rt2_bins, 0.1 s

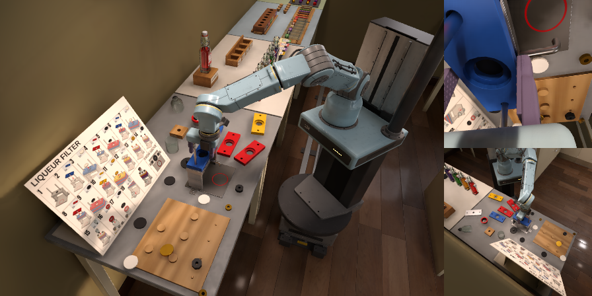R 693 -8 967, 0 0 -100, -64 77 0, 64. Base. Camera 1024 636 1689, -37 -62 -69, -87 50 1

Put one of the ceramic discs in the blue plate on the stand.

0 128 128 135 128 128 128 27 128 128 128
